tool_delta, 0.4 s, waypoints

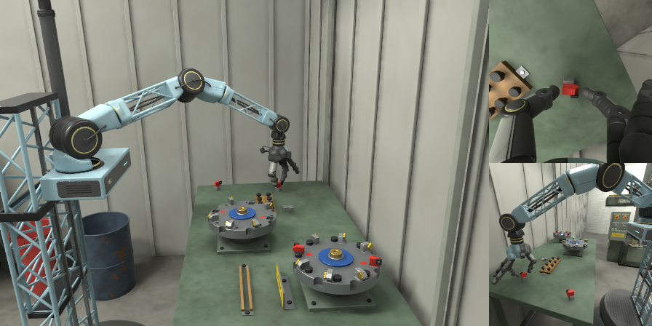R 148 688 1852, 0 100 0, 59 0 80, 40, tips 0 -33 175, 30 124 157, 0 30 178, -30 124 157. Base. Camera 1595, -1 31 95, 100 3 0

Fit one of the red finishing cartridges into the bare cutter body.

R500500511500501500487t500507500i500499500m500493500r500501499 B500500500
